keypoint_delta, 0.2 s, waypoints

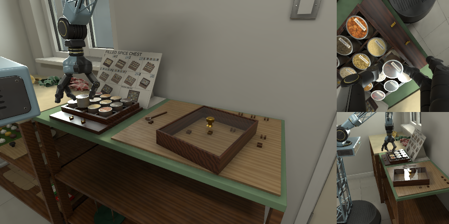R -388 277 826, -3 100 -1, -96 -3 -28, 48, tips 0 -37 175, 30 95 176, 0 34 178, -30 95 176. Base. Camera 381, 0 40 92, 100 0 0

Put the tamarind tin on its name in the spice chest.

R500501499487499496515500505t500532488m500453478r500500500 B500500500
